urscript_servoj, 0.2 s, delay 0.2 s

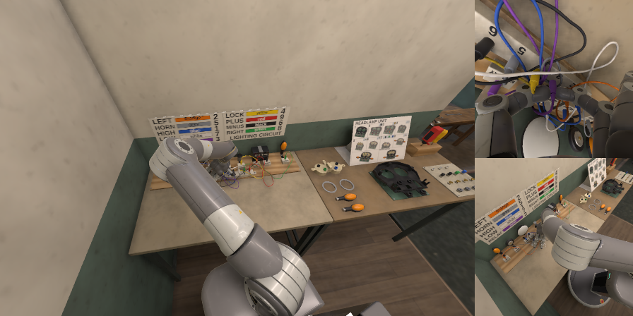R joints -28 65 -52 99 -70 -59 9, 703 -49 52, 34 16 -93, -42 91 0, 6, tips 0 -17 157, 30 116 164, 0 12 159, -30 116 164. Torso joints 868. Base. Camera 14 123 889, 64 -29 -71, -41 -91 0
servoj([-0.4885, 1.1415, -0.9001, 1.7356, -1.2185, -1.0331, 0.1560])
rq_move(245)
set_thumb([0.000, -0.017, 0.157])
set_index([0.030, 0.116, 0.164])
set_middle([0.000, 0.012, 0.159])
set_ring([-0.030, 0.116, 0.164])
set_torso([0.868])
set_base([0.000, 0.000, 0.0000])

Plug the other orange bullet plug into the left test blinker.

servoj([-0.4846, 1.1489, -0.8914, 1.7352, -1.2088, -1.0287, 0.1487])
rq_move(255)
set_thumb([0.000, -0.002, 0.148])
set_index([0.030, 0.109, 0.170])
set_middle([0.000, -0.011, 0.144])
set_ring([-0.030, 0.109, 0.170])
set_base([0.000, 0.000, 0.0001])
